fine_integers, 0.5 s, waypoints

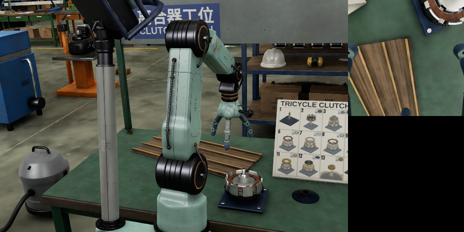R 361 -49 169, -1 0 -100, -57 82 1, 142, tips 0 -83 147, 71 41 147, -71 41 147. Base. Camera -991 -373 772, 87 35 -34, 35 -93 -7
36097,-4872,16927,9361,-29916,-114,14210,0,-8253,14678,7096,4079,14655,-7084,4075,14678,0,0,0

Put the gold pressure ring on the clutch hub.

54964,-5440,16191,11525,-27073,5187,14210,0,-8245,14682,7042,4066,14663,-7029,4063,14685,2,54,0
